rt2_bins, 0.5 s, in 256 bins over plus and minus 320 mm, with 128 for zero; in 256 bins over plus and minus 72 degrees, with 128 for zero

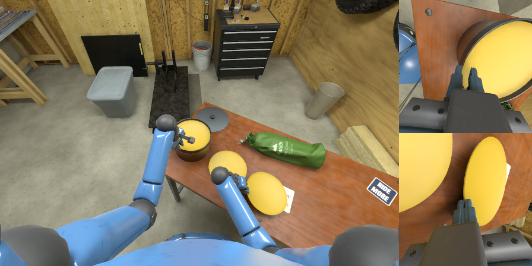R 365 -224 46, -2 -63 -77, -2 -77 63, 2. L 551 100 153, 18 -11 -98, 83 -51 21, 15. Base. Head 0 54. Camera 103 0 875, 59 0 -81, 0 -100 0

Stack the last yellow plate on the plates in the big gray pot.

0 138 129 172 123 118 140 255 128 127 135 128 128 127 214 128 128 128 128 128
